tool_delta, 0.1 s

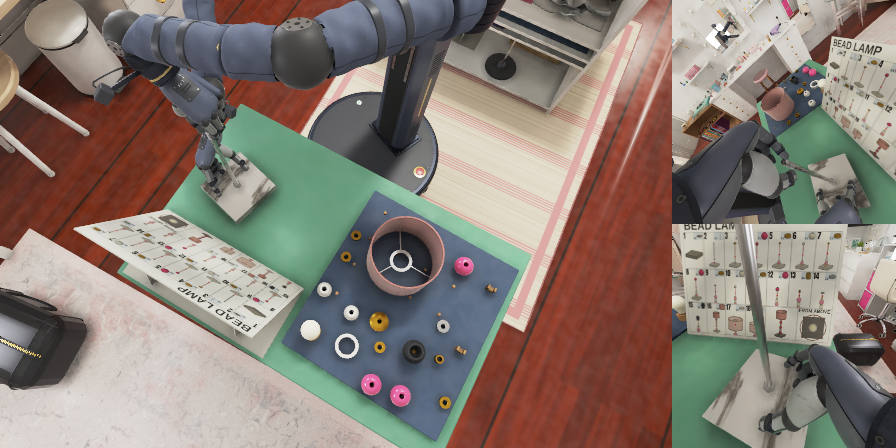R -271 1039 447, 44 81 -38, -64 -1 -77, 55, tips 20 -1 125, 16 95 126, 6 43 73, -10 41 64, -21 39 58. L -255 773 435, 0 100 0, -85 0 53, 8, tips 15 -31 124, 15 -63 126, 6 -43 74, -10 -41 66, -22 -40 59. Base. Camera 1081, 0 95 30, 100 0 0

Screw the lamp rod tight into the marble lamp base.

R494497510501499501501t495499500i499500500m500500500r500500499l500500500 L501500502500500494500t500500500i500500500m500500500r500500500l500500499 B500500500
